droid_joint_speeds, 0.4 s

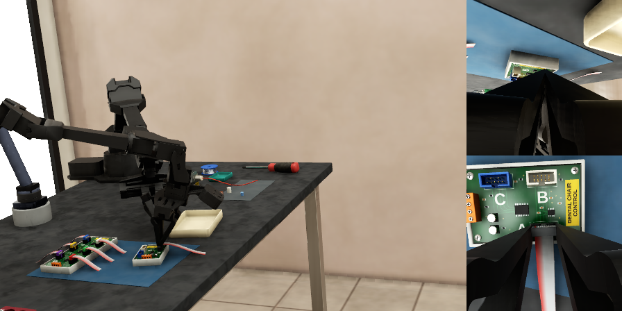R joints 27 40 68 5 88 17, 470 -237 886, -27 -4 -96, -17 99 1, 16. L joints 58 49 59 16 22 -18, 418 -140 904, 32 -70 -63, 90 43 -1, 0. Camera 1043 -1554 1376, -28 93 -22, 96 27 -9

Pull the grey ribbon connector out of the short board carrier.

[0.01, 0.02, -0.03, 0.00, 0.02, 0.04, 0.91, 0.00, 0.00, 0.00, 0.00, 0.00, 0.00, 1.00]
